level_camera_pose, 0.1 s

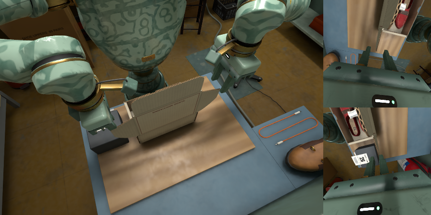R -139 394 178, 6 100 2, 38 0 -93, 14. L 156 393 297, -7 100 -3, -38 0 93, 37. Base. Camera 635, -2 87 49, 100 2 0
R465598295506600502538500407014 L539598324493600497462500593037 B500500500

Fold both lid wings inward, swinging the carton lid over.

R465599294 L539598324493600497462500592037
